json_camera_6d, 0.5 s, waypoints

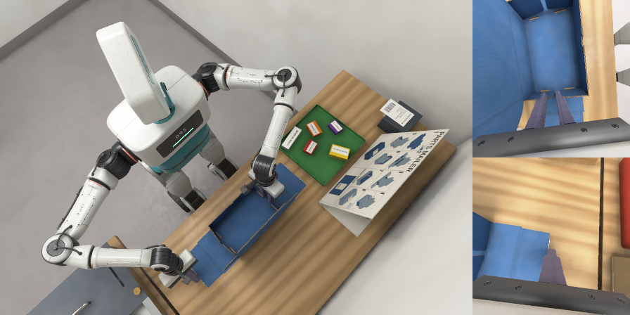R -154 461 1123, 31 56 77, -71 67 -20, 0. L 125 154 1145, 14 49 86, -68 -58 45, 23. Base. Camera 1212, -8 -35 -93
{"right": {"position": [-0.154, 0.461, 1.123], "rotation": [0.626, 0.487, -0.609, -0.713, 0.673, -0.196], "gripper": 0.000}, "left": {"position": [0.125, 0.154, 1.145], "rotation": [-0.717, 0.649, -0.255, -0.682, -0.578, 0.447], "gripper": 0.023}, "base": [0.000, 0.000, 0.000]}

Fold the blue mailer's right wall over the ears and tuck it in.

{"right": {"position": [-0.153, 0.453, 1.108], "rotation": [0.614, 0.505, -0.606, -0.700, 0.704, -0.122], "gripper": 0.001}, "left": {"position": [0.117, 0.163, 1.154], "rotation": [-0.723, 0.644, -0.252, -0.680, -0.598, 0.424], "gripper": 0.024}, "base": [0.000, 0.000, 0.000]}
